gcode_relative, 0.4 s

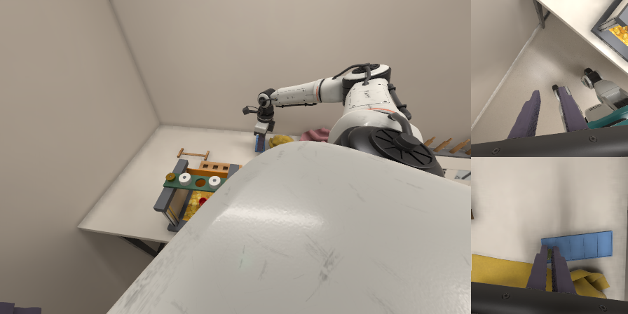R 327 -624 21, 0 0 -100, 16 -99 0, 9. L 339 109 268, 0 0 -100, -34 -94 0, 35. Base. Head -57 46. Camera 114 -67 558, 38 -58 -72, -84 -55 0

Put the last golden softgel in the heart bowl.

T1 G91 G1 X0.0 Y0.1 Z6.8 A0.0 B0.0 C0.0 S5.8
T2 G91 G1 X0.0 Y0.0 Z0.0 A0.0 B0.0 C0.0 S34.6
